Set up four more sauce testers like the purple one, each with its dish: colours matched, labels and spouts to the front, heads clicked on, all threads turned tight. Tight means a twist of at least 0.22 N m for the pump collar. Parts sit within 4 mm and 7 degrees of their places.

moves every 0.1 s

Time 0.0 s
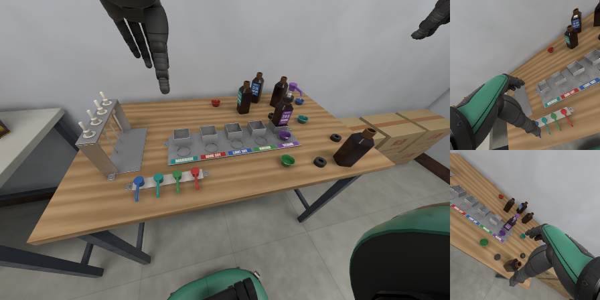C545 R600502329500600501470499595096t515488623i521606624m504606625r487607622l472604602e625523264 L473521327500600501530501405096t515512623i521394624m504394625r487393622l472396602e408497263 E482537

hold
R500496499 L500496499e500506504
R501488498e500491501 L501487498e503510509
R501479497501500500500e500483502 L501478498501500500500e507511512
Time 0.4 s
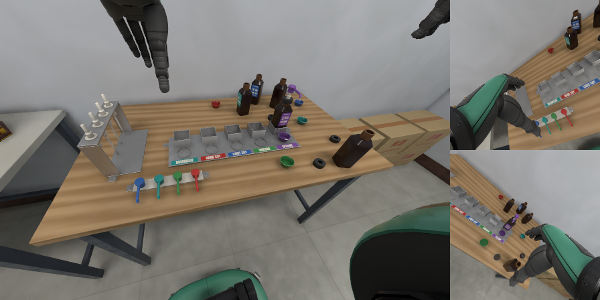C545 R600501329500600501470499595096t515488623i521606624m504606625r487607622l472604602e625524265 L473519328500600501530501405096t515512623i521394624m504394625r487393622l472396602e409501265 E482537

R500475498e499479502 L501474498e510508511
R500478499e500479499 L500478499e509504508
R499483500e501480496 L500484500e508500505
R500485501e502481495 L499486501e508501504
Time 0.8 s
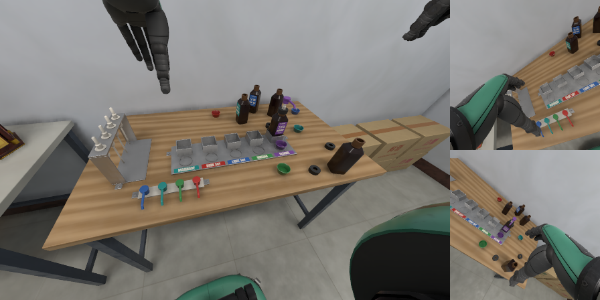C543 R599501332500600501470499595096t515488623i521606624m504606625r487607622l472604602e623524269 L472519331500600502530501405096t515512623i521394624m504394625r487393622l472396602e411511272 E482537

R499486502e502481495 L499487502e510505506
R499492503499500500500e503485493 L499493502499500500500e510511506
Re502492495 L500500501e508511504
Re501499498
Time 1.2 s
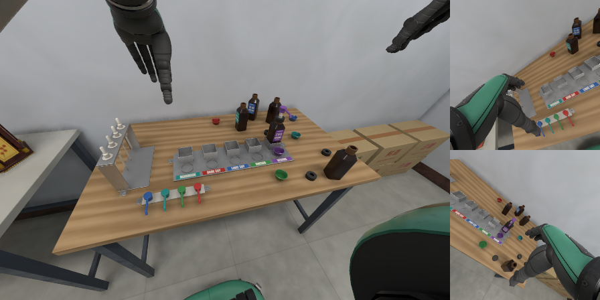C542 R598504336500600500470500595096t515488623i521606624m504606625r487607622l472604602e623525269 L471524334500600501530500405096t515512623i521394624m504394625r487393622l472396602e414521277 E482537

Re500502501
Re500501501
L500498500
hold
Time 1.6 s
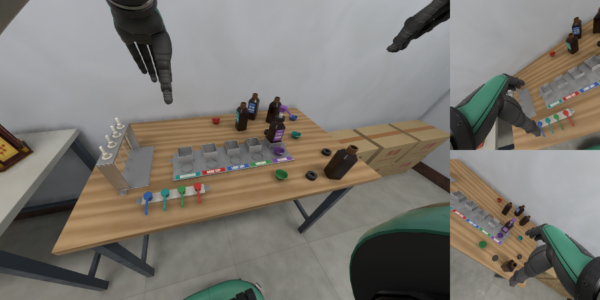C542 R598504336500600500470500595096t515488623i521606624m504606625r487607622l472604602e624525269 L471523333500600501530500405096t515512623i521394624m504394625r487393622l472396602e414521276 E482537

E501500
E514503
E538510
E562516
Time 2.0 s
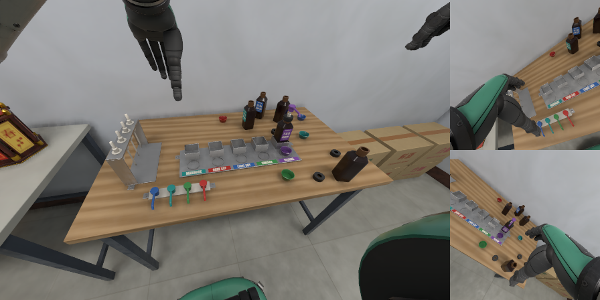C543 R606504328500600500477500597096t515488623i521606624m504606625r487607622l472604602e626524260 L479523336500600501523501403096t515512623i521394624m504394625r487393622l472396602e418521283 E487538

E571518
E555514
hold
hold
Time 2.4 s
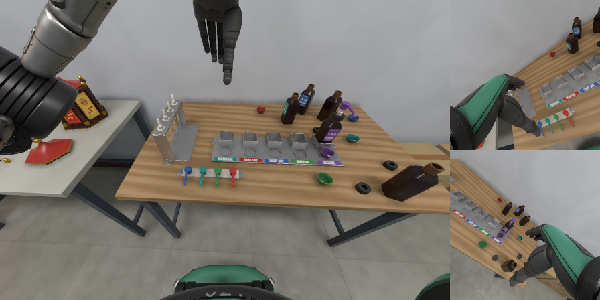C546 R625503304500600500499500600096t515488623i521606624m504606625r487607622l472604602e630523233 L502522339500600501501501400096t515512623i521394624m504394625r487393622l472396602e432520301 E499541

hold
hold
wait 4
Li501500500m501500500r500516501l500505503
Li502500500r500544493l502529507
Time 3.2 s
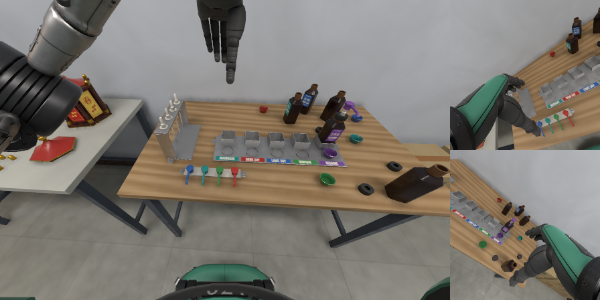C547 R625503303500600500499500600096t515488623i521606624m504606625r487607622l472604602e630523232 L503522339500600501500501400096t515512623i522394624m505394625r487404623l472399604e432519302 E500541

Li502500500m502500500r502561465l506558491
Lr503546448l507557462
Lr502518459l504530455
Lr501503482l501506472
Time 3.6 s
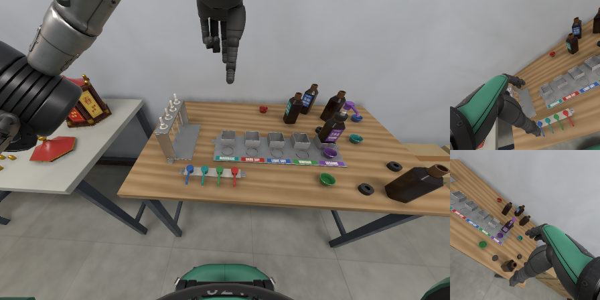C547 R625503303500600500499500600096t515488623i521606624m504606625r487607622l472604602e630523232 L503522339500600501500501400096t515512623i523394624m506394625r490460571l478462567e432519302 E500541

Lr500500497l500500491
Lr500500496l501500495
Lr500500498l501500498
Ri501500500m501500500r500484501l500495502 Lr500500498l500500498
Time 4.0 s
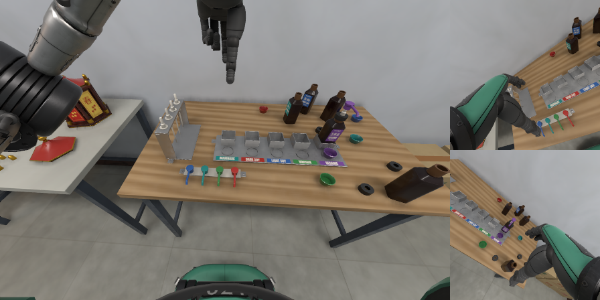C547 R625503303500600500499500600096t515488623i521606624m504606625r487606622l472604602e630523232 L503522339500600501500501400096t515512623i523394624m506394625r490460568l479461562e432519302 E500541

Ri502500500r500456492l502471507 Lr500500498l500500498
Ri502500500m502500500r502439465l506443491
Rr503454448l507443463
Rl504469455
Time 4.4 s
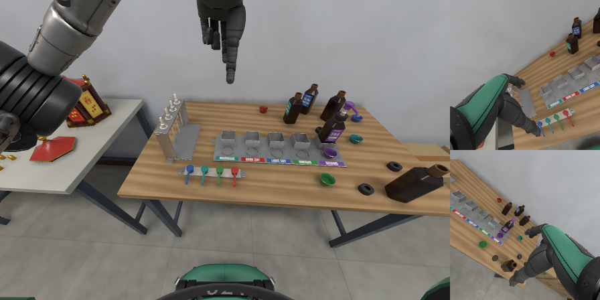C547 R625503303500600500499500600096t515488623i523606624m506606625r490540579l479539581e630523232 L503522339500600501500501400096t515512623i523394624m506394625r490460566l479461560e432519302 E500541

Rr501497482l500493469
Rl500500490
Rr500501496l501501495
Rr500501496 B500497501
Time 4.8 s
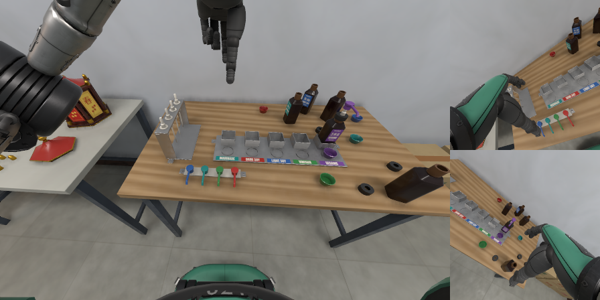C547 R625503303500600500499500600096t515488623i523606624m506606625r490540568l479539561e630523232 L503522339500600501500501400096t515512623i523394624m506394625r490460566l479461560e432519302 E500541

Rl501500498 B501491504
Rl500500499 B503483508
Rl500500501 B505475512
Rl500500501 B506467515
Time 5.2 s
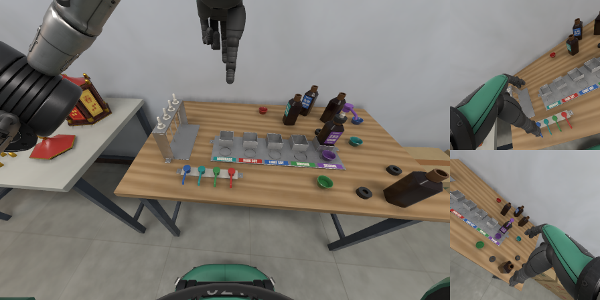C547 R625502303500600501499499600096t515488623i523606624m506606625r490540566l479539560e629523231 L503522339501600501500501400096t515512623i523394624m506394625r490460566l479461560e432519302 E500541

B506460518
B507454520
Rl500500499 B509449523
B510445525
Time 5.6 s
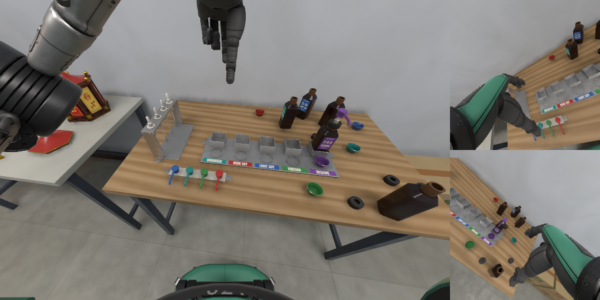C546 R625502303500600501499499600096t515488623i523606624m506606625r490540566l479539560e627523231 L503522339501600501500501400096t515512623i523394624m506394625r490460566l479461560e430520302 E500541

B510441527
B510439528
B511437528
B511437528
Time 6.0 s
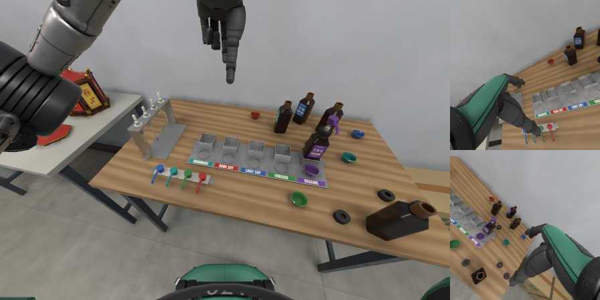C547 R625503303500600501500499600096t515488623i523606624m506606625r490540566l479539559e626523231 L503522339500600501500501400096t515512623i523394624m506394625r490460566l479461560e430520302 E500541

B511438528
B511440528
B511443526
B509447524
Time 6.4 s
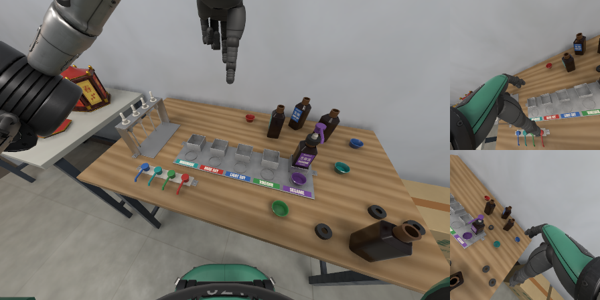C547 R625503303500600500499500600096t515488623i523606624m506606625r490540566l479539559e627523230 L503522339500600501500501400096t515512623i523394624m506394625r490460566l479461560e430519302 E500541

B508452522
B507457519
B506463516
B505471513
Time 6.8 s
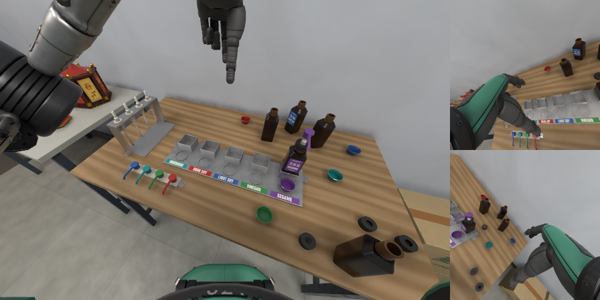C547 R625503303500600500499500600096t515488623i523606624m506606625r490540566l479539559e628523231 L503522339500600501500501400096t515512623i523394624m506394625r490460566l479461560e430519302 E500541

B504478510
B502486507
hold
hold
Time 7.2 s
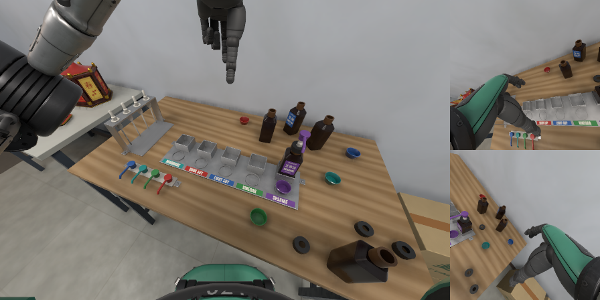C547 R625503303500600500499500600096t515488623i523606624m506606625r490540566l479539559e629523232 L503522339500600500500500400096t515512623i523394624m506394625r490460566l479461560e431519301 E500541

hold
hold
hold
hold
